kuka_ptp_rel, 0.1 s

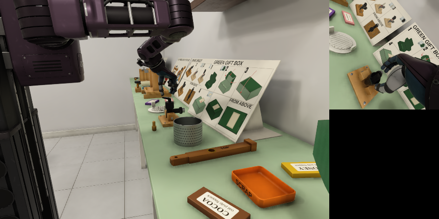R joints 93 3 -106 104 50 -73 94, 447 144 138, 0 -1 -100, 95 32 0, 39, tips 12 13 105, 20 65 105, 5 65 105, -8 35 53, -18 33 47. Torso joints 672. Base. Camera 170 -701 296, 28 92 -26, 95 -30 -4

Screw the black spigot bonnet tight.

PTP_REL {A1 0.45, A2 1.90, A3 -0.01, A4 3.15, A5 -0.47, A6 1.17, A7 -1.65}
GRIP(37.7)
